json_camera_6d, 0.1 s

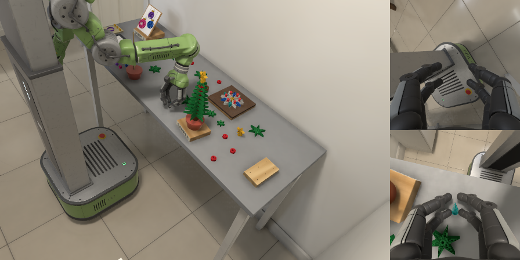R -106 -116 1212, -32 82 48, -81 -50 31, 8, tips 18 -13 146, 18 12 146, -18 14 146, -18 -14 146. L -761 -160 1535, -21 91 37, -13 -40 91, 50, tips 18 33 147, 18 -33 147, -18 -33 147, -18 33 147. Base. Camera 1630, 13 -67 -73
{"right": {"position": [-0.106, -0.116, 1.212], "rotation": [-0.490, 0.289, -0.822, -0.810, -0.498, 0.308], "gripper": 0.008, "thumb": [0.018, -0.013, 0.146], "index": [0.018, 0.012, 0.146], "middle": [-0.018, 0.014, 0.146], "ring": [-0.018, -0.014, 0.146]}, "left": {"position": [-0.761, -0.160, 1.535], "rotation": [-0.970, -0.140, -0.197, -0.126, -0.401, 0.908], "gripper": 0.050, "thumb": [0.018, 0.033, 0.147], "index": [0.018, -0.033, 0.147], "middle": [-0.018, -0.033, 0.147], "ring": [-0.018, 0.033, 0.147]}, "base": [0.000, 0.000, 0.000]}

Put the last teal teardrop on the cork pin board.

{"right": {"position": [-0.092, -0.127, 1.204], "rotation": [-0.427, 0.299, -0.853, -0.848, -0.461, 0.262], "gripper": 0.008, "thumb": [0.018, -0.013, 0.146], "index": [0.018, 0.011, 0.146], "middle": [-0.018, 0.012, 0.145], "ring": [-0.018, -0.012, 0.145]}, "left": {"position": [-0.761, -0.160, 1.535], "rotation": [-0.970, -0.140, -0.197, -0.126, -0.402, 0.907], "gripper": 0.050, "thumb": [0.018, 0.033, 0.147], "index": [0.018, -0.033, 0.147], "middle": [-0.018, -0.033, 0.147], "ring": [-0.018, 0.033, 0.147]}, "base": [0.000, 0.000, 0.000]}
